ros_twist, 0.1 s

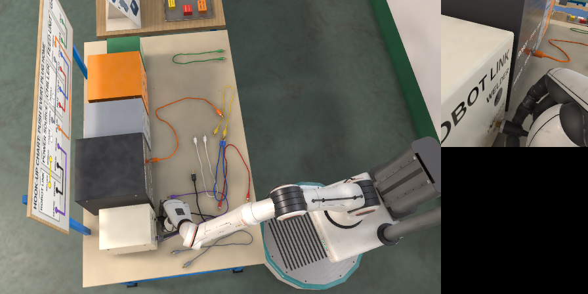R 787 -235 35, 44 -8 -89, -17 -99 1, 5, tips 25 47 154, 26 83 156, 9 63 90, -14 60 80, -31 59 73. Base. Camera 693 146 1683, -15 -35 -93, -94 33 3

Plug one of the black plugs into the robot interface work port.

twist: {linear: {x: 0.007, y: 0.015, z: 0.002}, angular: {x: 0.01, y: 0.10, z: -0.25}}
gripper: {position: 0.000}
thumb: {thumb_x: 0.003, thumb_y: 0.011, thumb_z: -0.005}
index: {index_x: 0.000, index_y: 0.000, index_z: 0.000}
middle: {middle_x: 0.000, middle_y: 0.000, middle_z: 0.000}
ring: {ring_x: 0.000, ring_y: 0.000, ring_z: 0.000}
little: {little_x: 0.000, little_y: 0.000, little_z: 0.000}
cmd_vel: {linear: {x: 0.000, y: 0.000}, angular: {z: 0.00}}
